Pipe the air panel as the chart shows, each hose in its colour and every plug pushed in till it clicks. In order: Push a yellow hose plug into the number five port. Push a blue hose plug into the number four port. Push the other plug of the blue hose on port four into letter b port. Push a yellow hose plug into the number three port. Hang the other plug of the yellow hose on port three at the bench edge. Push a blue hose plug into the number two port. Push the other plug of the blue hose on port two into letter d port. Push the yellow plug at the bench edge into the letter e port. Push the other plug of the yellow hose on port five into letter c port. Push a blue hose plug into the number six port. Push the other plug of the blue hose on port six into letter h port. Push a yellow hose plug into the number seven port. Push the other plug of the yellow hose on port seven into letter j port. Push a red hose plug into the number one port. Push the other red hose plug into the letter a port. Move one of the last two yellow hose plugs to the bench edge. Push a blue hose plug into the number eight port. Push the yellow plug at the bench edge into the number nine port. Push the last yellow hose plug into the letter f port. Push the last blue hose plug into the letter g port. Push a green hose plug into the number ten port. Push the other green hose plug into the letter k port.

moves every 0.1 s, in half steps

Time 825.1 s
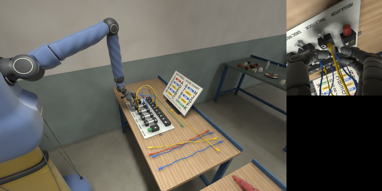C534 R474723551546584529499468595029t500474659i515525660m485524660e438537522

R465404501496500507500e446410514
R473394501490500516500e438392506
R483390503483500525500e442386490
R492394500479500533500e449394477
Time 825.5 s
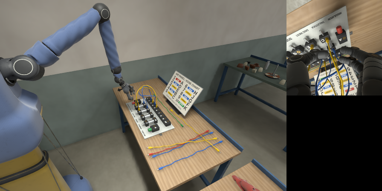C534 R467703552538590523501474597029t500474659i515525660m485525660e425515523

R499396501476502538500e460408469
R503396500477502540500e469426466
R506392503477500540500e476438465
R506400500480500534500e486456469
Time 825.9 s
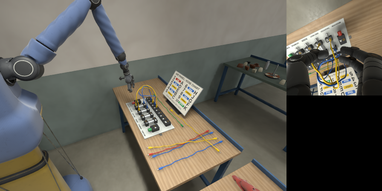C534 R467685552517598510506489599029t500474659i515525660m485525660e417496516

R506412500483500525500
R503430500489500517500
R501448499
R500466497499500504500
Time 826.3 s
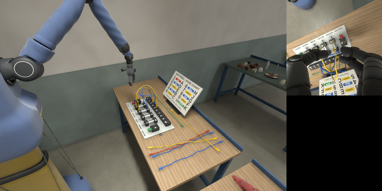C534 R468668552501600500507499600029t500474659i515525660m485525660e414488511

hold
hold
hold
hold
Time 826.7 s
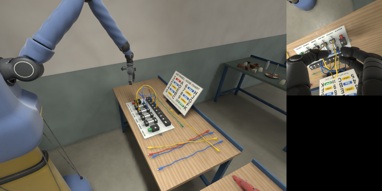C534 R468666552500600500507500600029t500474659i515525660m485525660e413487510

R483494486e497504508
R466492472500498500500
R452494449500494500500
R448496428500490500500e489484492
